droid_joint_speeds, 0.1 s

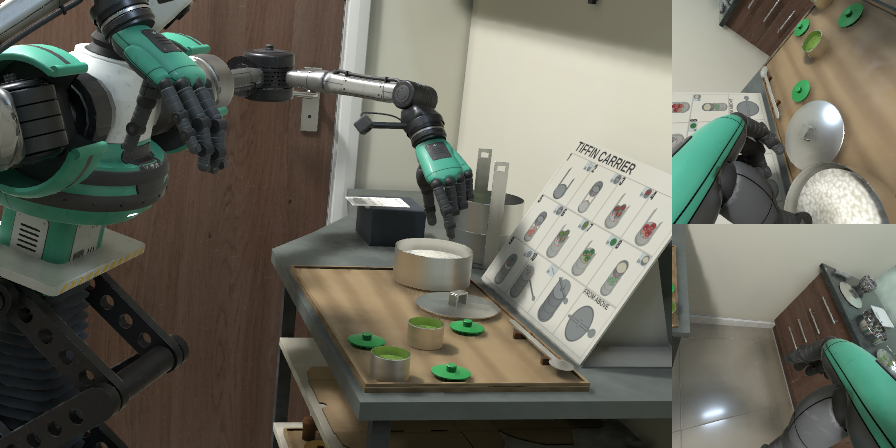R joints 120 100 -57 137 -81 102 -133, 327 -335 311, -1 0 -100, 98 -18 -1, 96, tips 15 -12 123, 21 106 124, 4 106 125, -13 107 122, -28 104 102. L joints 122 83 -109 110 104 -53 -38, 516 315 122, 18 12 -98, -55 83 0, 45, tips 15 -6 124, 15 -87 125, 6 -43 74, -10 -40 66, -21 -39 60. Torso joints 185. Base. Camera 838 -1458 535, -26 94 -23, 95 29 8

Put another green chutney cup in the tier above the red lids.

[-0.01, -0.02, 0.00, -0.01, -0.01, 0.00, 0.01, 0.00, 0.000, 0.000, 0.000, 0.000, 0.000, 0.000, 0.000, 0.000, 0.000, 0.000, 0.000, 0.000, 0.000, 0.000, 0.000, -0.20, -0.69, 0.02, -0.19, 0.18, 0.20, 0.66, 0.53, 0.000, 0.000, 0.000, 0.000, 0.000, 0.000, 0.000, 0.000, 0.000, 0.000, 0.000, 0.000, 0.000, 0.000, 0.000, 0.000, 0.000, 0.000, 0.00]
